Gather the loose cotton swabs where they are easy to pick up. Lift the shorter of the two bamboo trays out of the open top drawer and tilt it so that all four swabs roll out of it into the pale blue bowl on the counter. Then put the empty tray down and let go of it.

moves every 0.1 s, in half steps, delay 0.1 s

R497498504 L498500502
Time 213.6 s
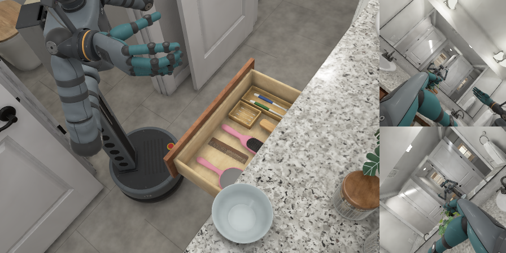C557 R477598366593501537537491407096t515488623i521606624m504606625r487607622l472604602e415662348 L464632488490496401404528509096t515512623i521394624m504394625r487393622l472396602e424705542

R498504502 L498504502
R496516501e502518500 L497516504e500516500
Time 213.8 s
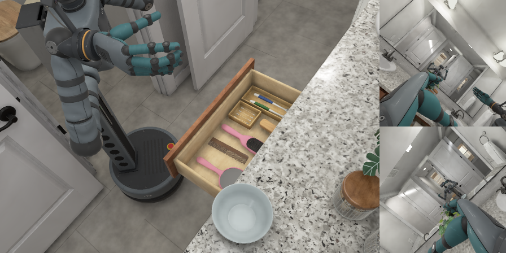C557 R477598366593501537537491407096t515488623i521606624m504606625r487607622l472604602e415662348 L464632488490496401404528509096t515512623i521394624m504394625r487393622l472396602e423705542

R495530503e498532500 L495532503e502532500
R497544504e500544500 L498544502e500544498
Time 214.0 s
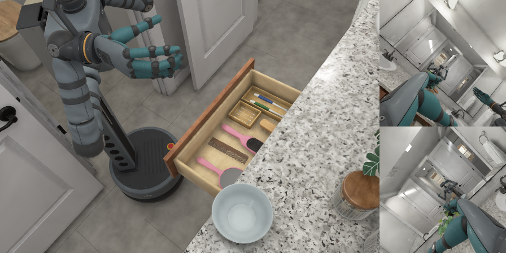C557 R477602366593501537537491407096t515488623i521606624m504606625r487607622l472604602e415666348 L464636488490496401404528509096t515512623i521394624m504394625r487393622l472396602e423709542

R498550502e508554503 L498548502e495548495
R498544502e508548503 L496544501e496544497
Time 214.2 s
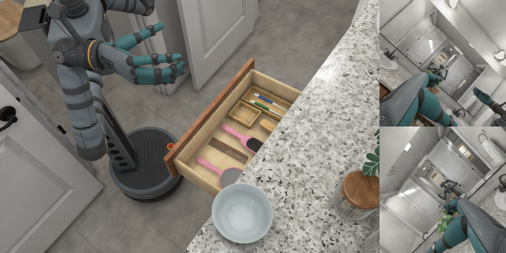C557 R477607366593501537537491407096t515488623i521606624m504606625r487607622l472604602e416672348 L464641488490496401404528509096t515512623i521394624m504394625r487393622l472396602e423714541

R495538503e502542500 L495540503e498542500
R495536503e498538500 L497538504e502538500
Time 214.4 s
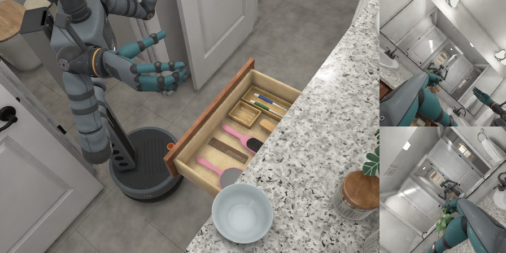C557 R477612366593501537537491407096t515488623i521606624m504606625r487607622l472604602e416676349 L464646488490496401404528509096t515512623i521394624m504394625r487393622l472396602e422719541

R496536501e498538500 L498538502e502538500
R498538502e498540500 L498538502e502540500
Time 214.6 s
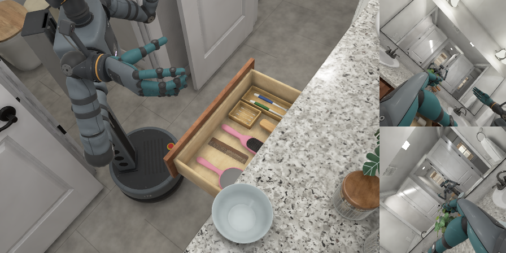C557 R477616366593501537537491407096t515488623i521606624m504606625r487607622l472604602e416681349 L464650488490496401404528509096t515512623i521394624m504394625r487393622l472396602e422723541

R498538502e498538500 L498538502e502540500
R496530501e490530496 L498532502e506534503
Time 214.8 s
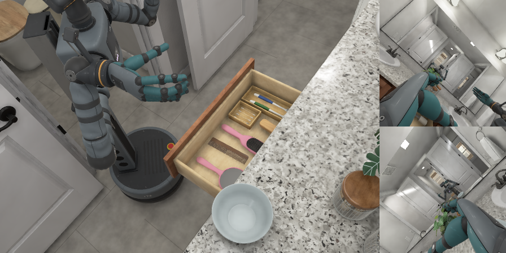C557 R478621366593501537537491407096t515488623i521606624m504606625r487607622l472604602e416685348 L464655488490496401404528509096t515512623i521394624m504394625r487393622l472396602e423727541

R496516501e488514496 L498518502e508520503
L495504503
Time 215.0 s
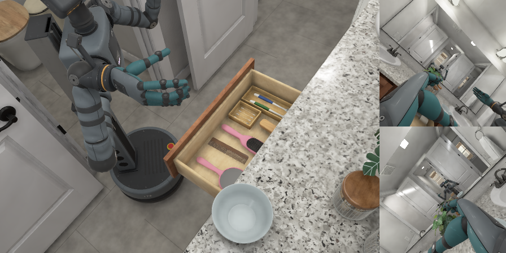C557 R477623366593501537537491407096t515488623i521606624m504606625r487607622l472604602e415687348 L464657488490496401404528509096t515512623i521394624m504394625r487393622l472396602e423730542

hold
hold
